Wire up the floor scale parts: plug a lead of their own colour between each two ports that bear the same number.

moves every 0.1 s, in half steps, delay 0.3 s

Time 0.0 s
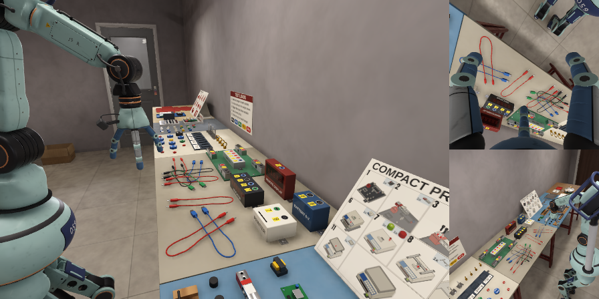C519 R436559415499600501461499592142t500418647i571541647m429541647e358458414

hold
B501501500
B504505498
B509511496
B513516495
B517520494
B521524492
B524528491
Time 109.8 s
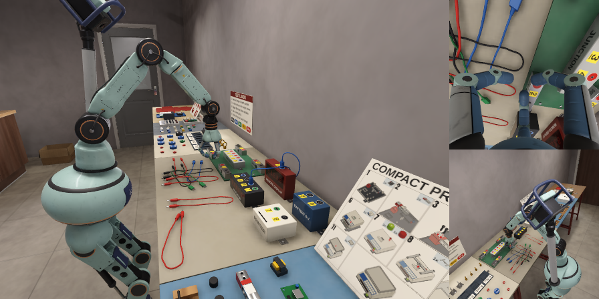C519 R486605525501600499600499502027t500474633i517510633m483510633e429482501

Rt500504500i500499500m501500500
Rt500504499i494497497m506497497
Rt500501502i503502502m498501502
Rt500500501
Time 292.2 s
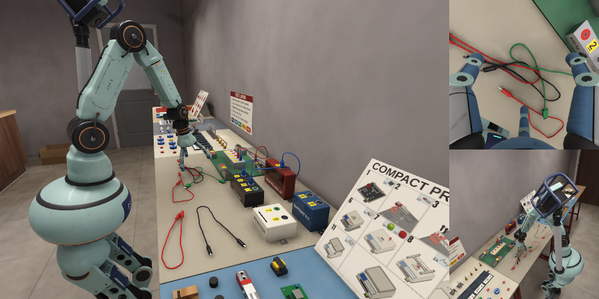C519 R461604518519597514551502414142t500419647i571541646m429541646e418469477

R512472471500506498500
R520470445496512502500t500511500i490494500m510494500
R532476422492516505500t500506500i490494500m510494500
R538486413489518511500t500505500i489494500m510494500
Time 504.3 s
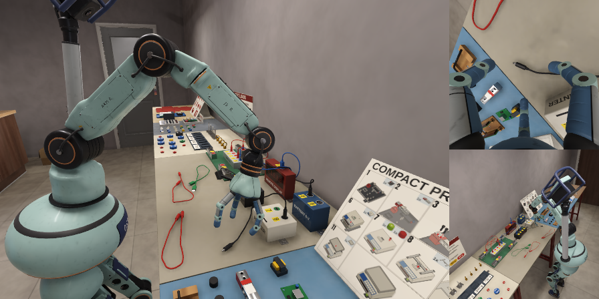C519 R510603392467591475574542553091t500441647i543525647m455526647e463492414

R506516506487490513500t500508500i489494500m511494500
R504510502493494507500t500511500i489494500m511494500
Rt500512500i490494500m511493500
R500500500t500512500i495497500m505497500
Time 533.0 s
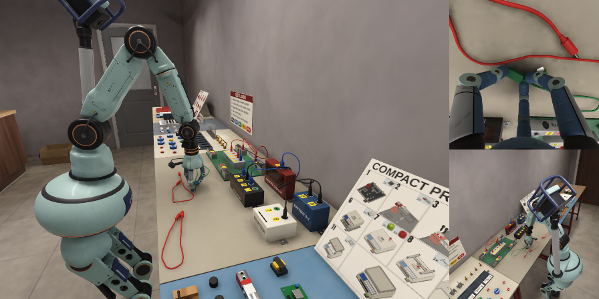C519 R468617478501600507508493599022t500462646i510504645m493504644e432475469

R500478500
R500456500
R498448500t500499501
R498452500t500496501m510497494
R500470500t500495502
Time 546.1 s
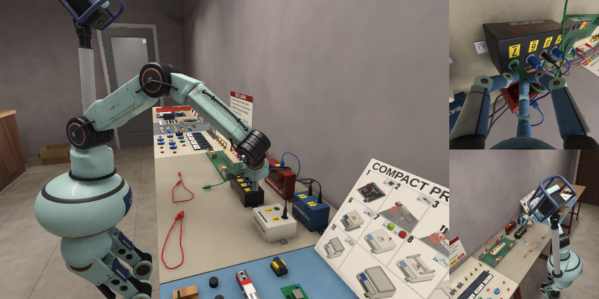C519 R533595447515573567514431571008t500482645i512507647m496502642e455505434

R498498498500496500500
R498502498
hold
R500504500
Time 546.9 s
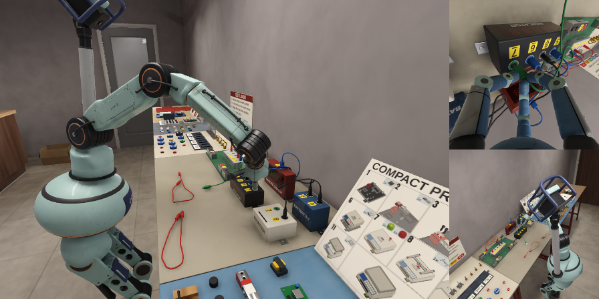C519 R532595446513573567512431572008t500482645i512507647m496502642e455505433

hold
hold
R500502502
R502500502
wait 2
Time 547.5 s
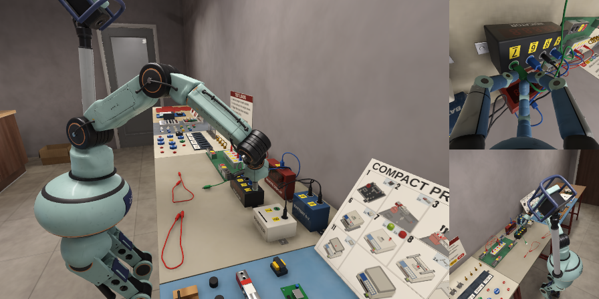C519 R532595446513573567512431572009t500481646i512508647m496502642e455505434

R502502502
R502504500
R500504500
hold
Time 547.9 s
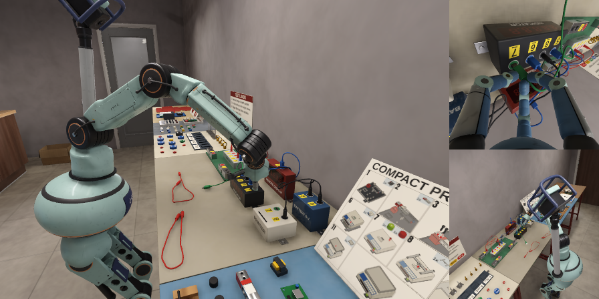C519 R532595447513573567512431572009t500481646i512508647m496502642e455506434

hold
R500502500
R500500500
R500500500500504500500
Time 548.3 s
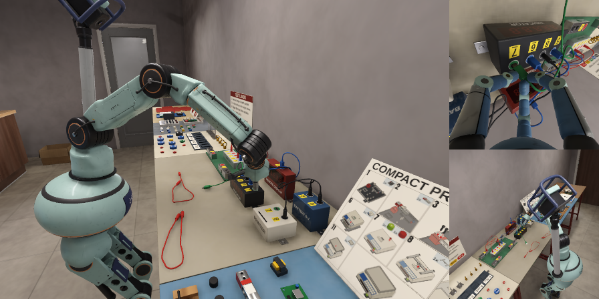C519 R533595447513573567512431572009t500481646i512508647m496502642e455506434

R500498500500506500500
R500498500500506500500
R502500502
R502502500500500500500
hold
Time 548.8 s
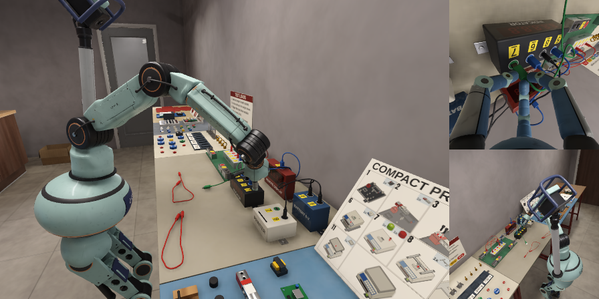C519 R533595447516573567515431571009t500480646i512507647m496502642e454504434

R500502500
hold
R500502500
hold
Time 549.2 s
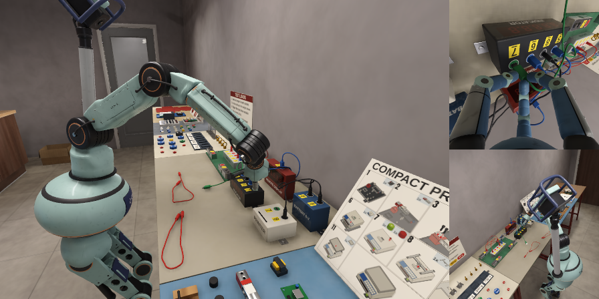C519 R533595447516573567515431571009t500480646i512507647m496502642e455505434

hold
R498504500500494500500
R498504498500490500500
R498506498
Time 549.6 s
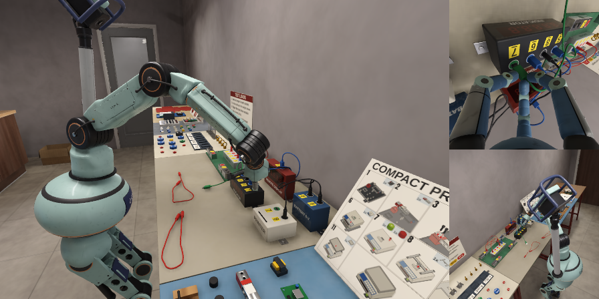C519 R533595447516573567515431571009t500480646i512507647m496502642e455505434

R498508498
R498506498
hold
hold
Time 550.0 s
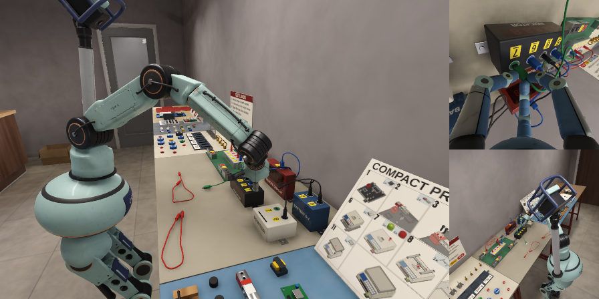C519 R532596446513573568512431572010t500480646i512509647m496503642e455506433

R500506500500492502500
R500508498500488502500
R500508498500504500500
R496508500500518500500
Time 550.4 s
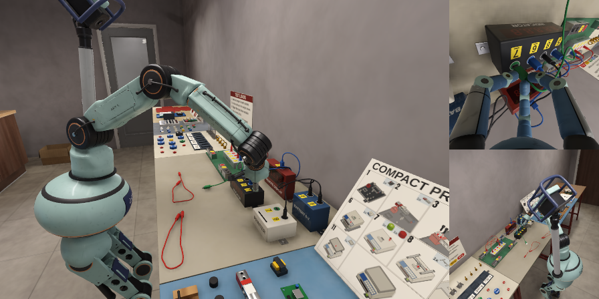C519 R532596446511573568510431572010t500480646i512509648m496504642e456507433

R496508500498508500500
R500508498498492500500
R502510498500490502500
hold
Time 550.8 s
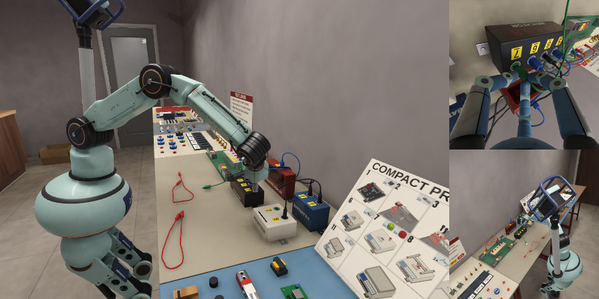C519 R532596446514573567513431571011t500480646i512510648m496505643e455506433

hold
hold
hold
R500508502490500501500
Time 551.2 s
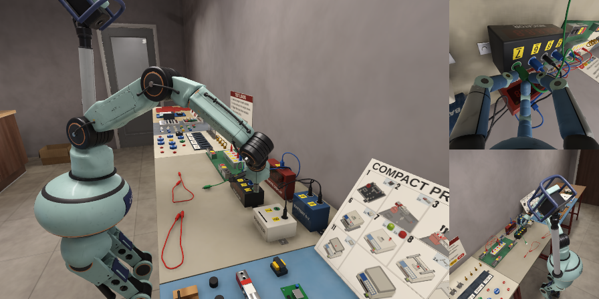C519 R532596446511572568510431572012t500480646i512511648m496505643e456508433

R500508502482500503500
R500510502480500505500
R500510502482500505500
R500510500488500503500
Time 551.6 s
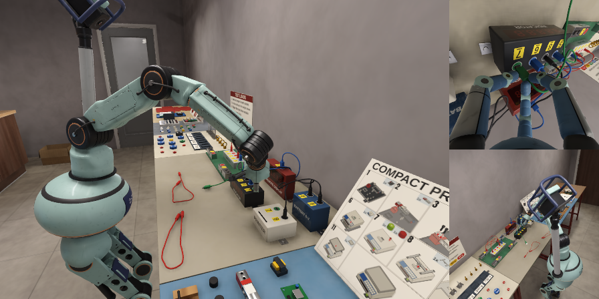C519 R532596446511577563511436576012t500480646i512511648m496506643e455506434

hold
hold
R498514500498508500500
R496516500498512500500
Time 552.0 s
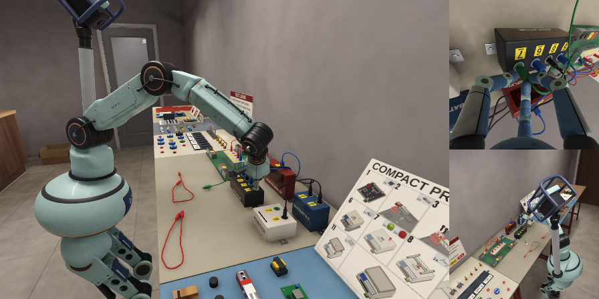C519 R532596446510582557512442581013t500480646i512511648m496506643e455504437

R496518500
R498520500498498502500
R498520500
hold
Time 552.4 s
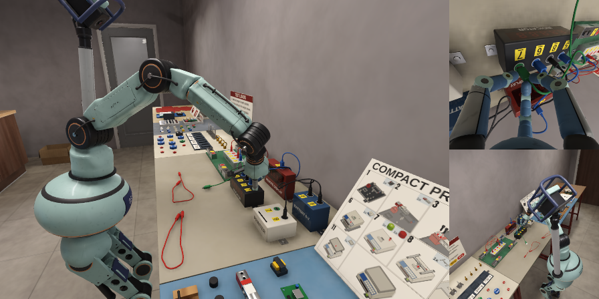C519 R532597446513582556516442580014t500480646i512512648m496507643e454502437

hold
hold
R500516502
R502518500500502500500
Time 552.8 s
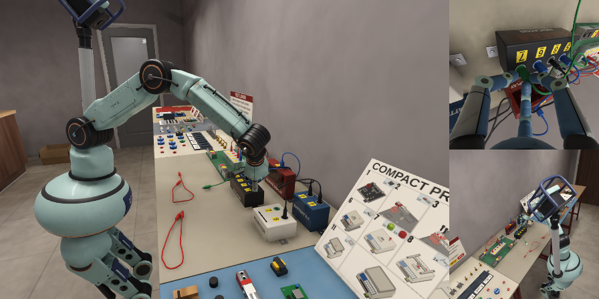C519 R532598445512582556515443581013t500480646i512512648m496507643e454503437

R502522500
R502524502
hold
hold
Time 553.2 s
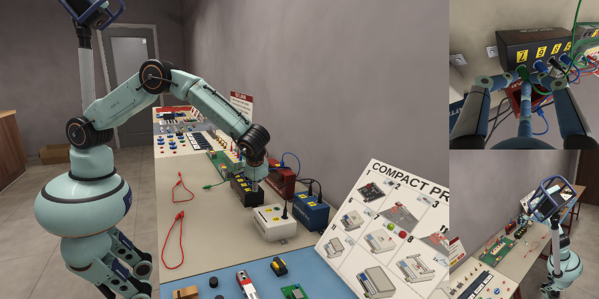C519 R532598445513581557515442580014t500480646i512512647m496507643e454503436

R502514506
R501506508
R503498508
R504492506i491495496m508497496
R502492504
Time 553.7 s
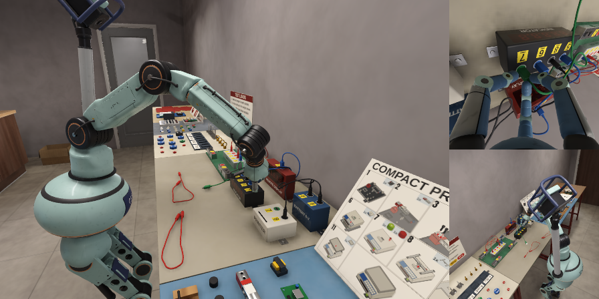C519 R532598446513581557515442580012t500480646i512510647m496505642e454503437

R500492502
hold
hold
R500496500m507502497
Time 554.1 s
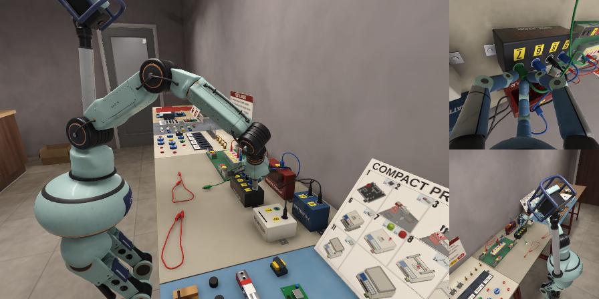C519 R532597446512582556516443580009t500480646i513507647m497501642e454502437

hold
Rt500497500i507505499m486510504
Rt500492500i513508499m474516505
Rt500493500i515509499m471518505
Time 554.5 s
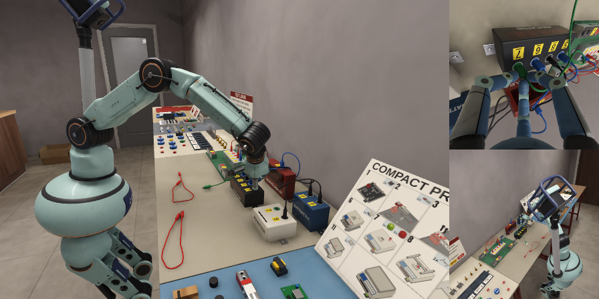C519 R532596446512582556516443580008t500481646i513507647m497501641e454502438

R500498498i508504500m486507502
R498496498i501500500m499500500
R498492496i498499501
R496484494m504498500
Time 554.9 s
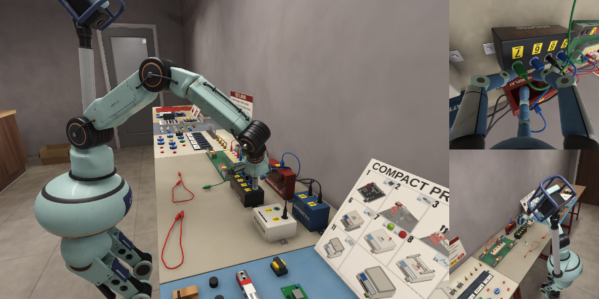C519 R532595446512582556516443580041t500474646i524514646m474516647e454501438

R490470493498504502500
R480458497496510504500
R468460506491522511500
R459470517486534521500
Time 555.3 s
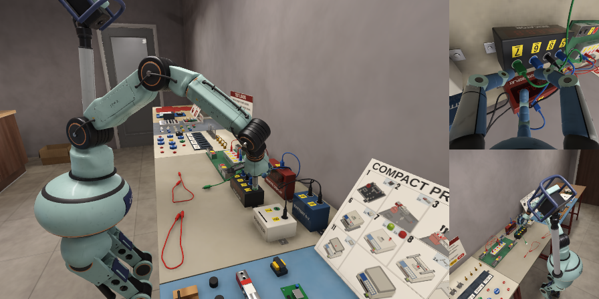C519 R532592445513582556516443580039t500473646i524514647m476514646e452499438

R458480525484540525500
R462488527484540525500
R462494529484540523500
R462498529484542521500
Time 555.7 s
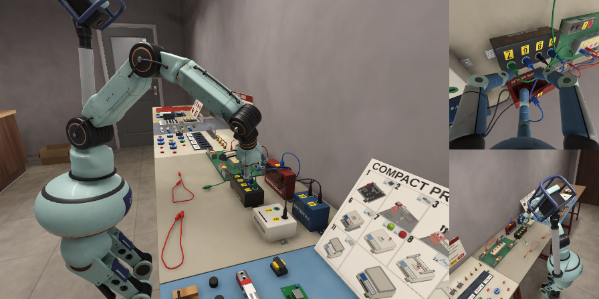C519 R524585447513588546538452579038t500473646i523514647m477514646e443486444

R462502531485544517500
R462506533485544515500
R462506533485546513500
R462508531485546511500
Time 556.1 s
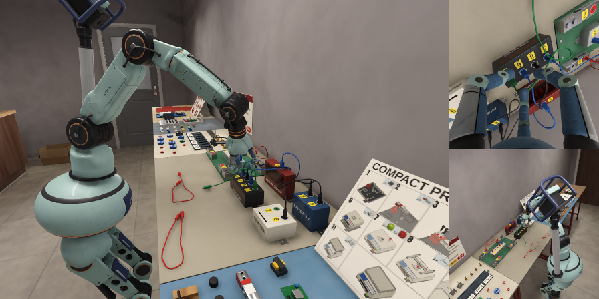C519 R516584453511594532568470567038t500473646i523514647m477514646e436479452

R462512533487544507500
R459514535490542505500
R459518535490542503500
R459522535492542501500
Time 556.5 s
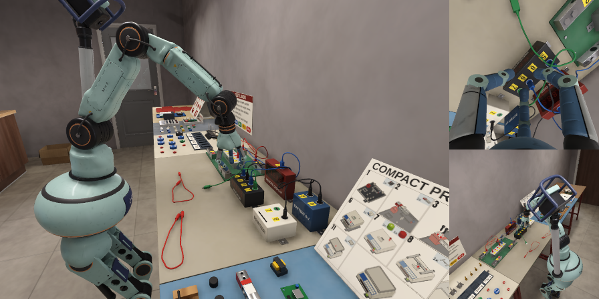C519 R506587461511598515591484538038t500473646i523514647m477514646e430473459

R459526537494540500500
R457532539494538500500
R455548541496536502500
R457560541498530504500
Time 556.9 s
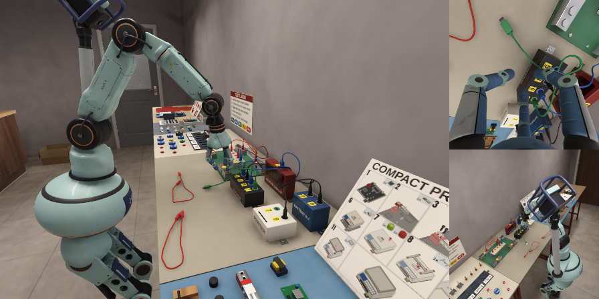C519 R498591467512599506598487512038t500473646i523514647m477514646e425470464

R470558528499518508500
R485546513499506508500
R496526504500500506500
hold
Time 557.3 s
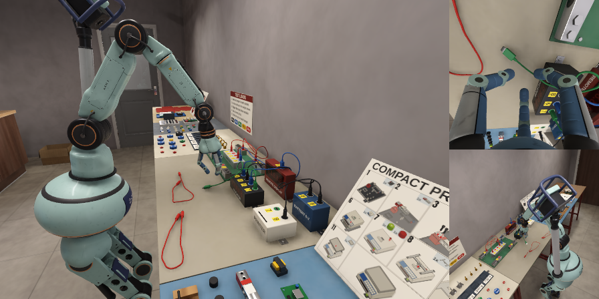C519 R488602476511599499599489489038t500473646i523514647m477514646e428473469

hold
hold
hold
hold
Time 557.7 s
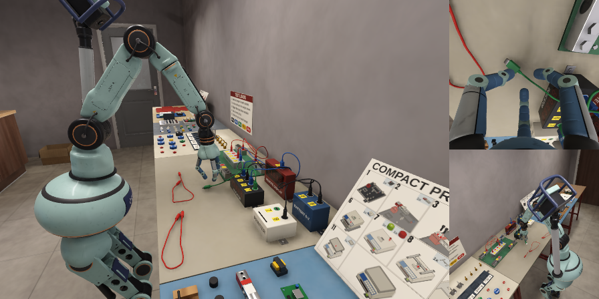C519 R487607476507600499599493488038t500473646i523514647m477514646e431475469

hold
R502500498
hold
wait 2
Rt500489500i495497500m505497500
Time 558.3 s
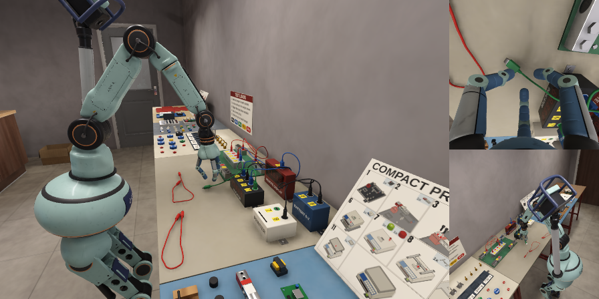C519 R488606476507600499599493488038t500473646i523514647m477514646e431475469

hold
Rt500492500
hold
hold
hold
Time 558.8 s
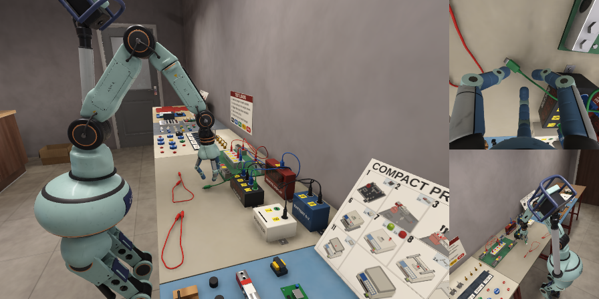C519 R488606476507600499599493488038t500463647i519511647m481511647e431475469

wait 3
R496514498500510500500
R492528495500522500500
R492534493500524500500
R492532493500522500500
R494526496500514498500
